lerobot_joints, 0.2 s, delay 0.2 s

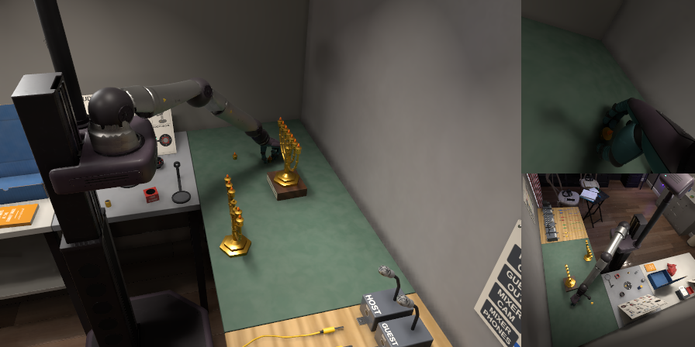R joints -43 103 -18 31 18 11 7, 623 440 17, 0 0 -100, 87 50 0, 36, tips 15 21 124, 24 72 125, 6 72 125, -10 40 66, -21 39 60. Torso joints 884. Base. Camera 205 -1036 1024, 20 79 -58, 97 -24 0
{"j1.pos": -43.4, "j2.pos": 103.0, "j3.pos": -17.7, "j4.pos": 31.0, "j5.pos": 17.7, "j6.pos": 10.6, "j7.pos": 6.8, "grip.pos": 37, "thumb_x.pos": 14.8, "thumb_y.pos": 21.3, "thumb_z.pos": 124.2, "index_x.pos": 23.9, "index_y.pos": 72.2, "index_z.pos": 125.3, "middle_x.pos": 5.9, "middle_y.pos": 72.0, "middle_z.pos": 125.0, "ring_x.pos": -10.0, "ring_y.pos": 40.0, "ring_z.pos": 65.9, "little_x.pos": -21.5, "little_y.pos": 38.6, "little_z.pos": 59.8, "t1.pos": 883.9, "forward.pos": 0.0, "left.pos": 0.0, "turn_left.pos": 0.0}

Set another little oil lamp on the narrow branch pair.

{"j1.pos": -43.4, "j2.pos": 103.2, "j3.pos": -17.8, "j4.pos": 30.6, "j5.pos": 17.7, "j6.pos": 10.7, "j7.pos": 7.0, "grip.pos": 27, "thumb_x.pos": 14.8, "thumb_y.pos": 26.3, "thumb_z.pos": 124.2, "index_x.pos": 24.0, "index_y.pos": 66.2, "index_z.pos": 125.3, "middle_x.pos": 5.9, "middle_y.pos": 68.0, "middle_z.pos": 125.0, "ring_x.pos": -10.0, "ring_y.pos": 40.0, "ring_z.pos": 65.8, "little_x.pos": -21.2, "little_y.pos": 38.6, "little_z.pos": 59.8, "t1.pos": 883.9, "forward.pos": 0.0, "left.pos": 0.0, "turn_left.pos": 0.0}
